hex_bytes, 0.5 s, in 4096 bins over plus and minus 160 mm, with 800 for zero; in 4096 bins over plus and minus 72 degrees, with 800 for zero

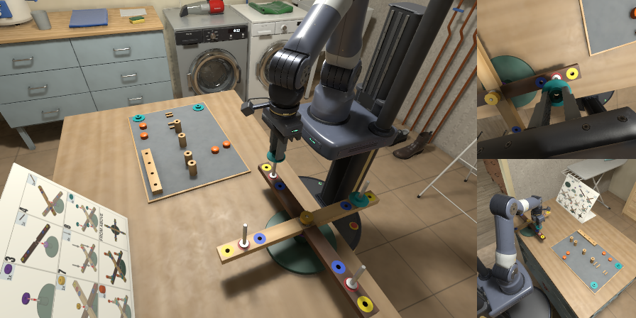R 109 456 530, 0 100 1, -40 0 92, 21. Base. Camera 636, 1 67 74, 100 -2 0

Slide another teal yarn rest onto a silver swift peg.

80380A936800800800FFF800800800
